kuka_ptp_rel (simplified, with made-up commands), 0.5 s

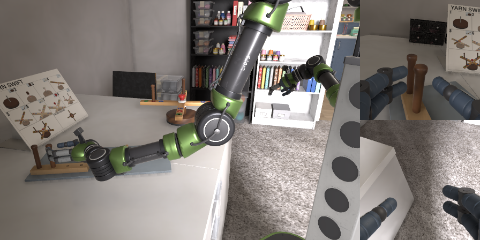R joints 31 -16 126 51 -82 63, 482 -329 146, 68 -18 -71, -26 -97 0, 59, tips 0 -39 145, 12 37 146, -12 37 146. L joints 63 13 62 96 -57 -13, 492 726 100, 70 71 -7, 72 -70 0, 32, tips 0 25 146, 12 -24 147, -12 -24 147. Torso joints 588. Base. Camera -390 728 511, 81 -45 -37, -49 -87 -1

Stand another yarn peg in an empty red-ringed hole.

R: PTP_REL {A1 0.10, A2 -0.05, A3 0.05, A4 0.07, A5 -0.05, A6 -0.07}
R: GRIP(60.1)
L: PTP_REL {A1 -0.34, A2 2.76, A3 -5.83, A4 2.12, A5 -0.14, A6 -3.70}
L: GRIP(30.9)
L: SET_thumb({thumb_x 0.0, thumb_y -2.5, thumb_z 0.0})
L: SET_index({index_x 0.0, index_y 2.0, index_z 0.0})
L: SET_middle({middle_x 0.0, middle_y 2.1, middle_z 0.0})
